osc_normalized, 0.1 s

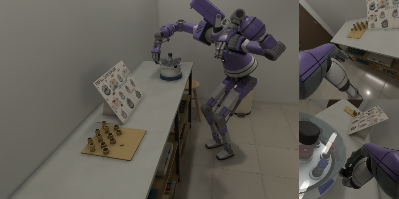R 504 -278 142, 0 0 -100, 69 73 0, 28, tips 15 26 124, 24 68 125, 6 70 126, -10 40 63. L 331 400 340, 0 0 -100, -92 -39 0, 96, tips 15 12 123, 21 -106 124, 4 -106 125, -13 -107 122. Base. Camera 1119 1519 731, -25 -86 -45, -95 31 -7

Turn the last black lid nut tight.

[0.046, -0.070, 0.004, 0.000, 0.000, 0.000, 0.43, 0.000, 0.000, 0.000, 0.000, 0.000, 0.000, 0.000, 0.000, 0.000, 0.000, 0.001, 0.006, 0.000, 0.000, 0.000, 0.000, 0.000, 0.000, -1.00, 0.000, 0.000, 0.000, 0.000, 0.000, 0.000, 0.000, 0.000, 0.000, 0.000, 0.000, 0.000, 0.000, 0.000, 0.000]
